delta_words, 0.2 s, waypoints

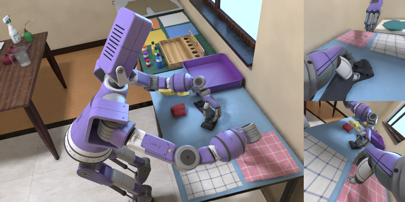R 257 1022 781, 0 100 0, -20 0 98, 48, tips 15 15 124, 21 78 126, 4 79 125, -12 79 122. L 192 1082 1026, -23 88 -41, -85 1 52, 31, tips 15 -24 125, 21 -70 126, 4 -70 125, -13 -71 121. Base. Camera 1876, -9 66 75, 99 13 0

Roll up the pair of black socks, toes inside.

R right 0 open 1t500500500i500500500m500500500r500500500 L right 0 ccw 1 open 3t500502500i500498500m500498500r500499500 B500500500
